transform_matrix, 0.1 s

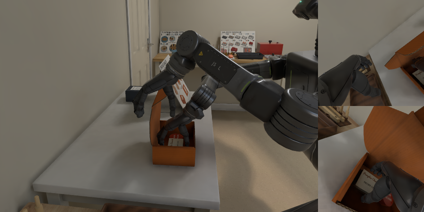R 539 66 849, 0 -1 -100, 100 1 0, 80, tips 15 -2 124, 21 94 126, 4 93 125, -13 94 122, -27 94 107. L 583 230 1052, 0 0 -100, -100 6 0, 79, tips 15 0 124, 21 -94 126, 4 -94 125, -13 -94 121, -28 -95 107. Base. Camera 492 924 1330, 11 -93 -35, -99 -12 -1
right matrix: -0.008 1.000 0.000 0.539 1.000 0.008 -0.006 0.066 -0.006 0.000 -1.000 0.849; gripper: 0.080; thumb: 0.015 -0.002 0.124; index: 0.021 0.094 0.126; middle: 0.004 0.093 0.125; ring: -0.013 0.094 0.122; little: -0.027 0.094 0.107
left matrix: -0.055 -0.998 0.000 0.583 -0.998 0.055 -0.002 0.230 0.002 0.000 -1.000 1.052; gripper: 0.079; thumb: 0.015 0.000 0.124; index: 0.021 -0.094 0.126; middle: 0.004 -0.094 0.125; ring: -0.013 -0.094 0.121; little: -0.028 -0.095 0.107
base: 0.000 0.000 0.000

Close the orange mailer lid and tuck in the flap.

right matrix: -0.008 1.000 0.000 0.539 1.000 0.008 -0.006 0.066 -0.006 0.000 -1.000 0.854; thumb: 0.015 -0.001 0.124; index: 0.021 0.093 0.126; middle: 0.004 0.094 0.125; little: -0.027 0.095 0.107
left gripper: 0.080; thumb: 0.015 0.001 0.125; ring: -0.013 -0.094 0.122; little: -0.027 -0.096 0.107
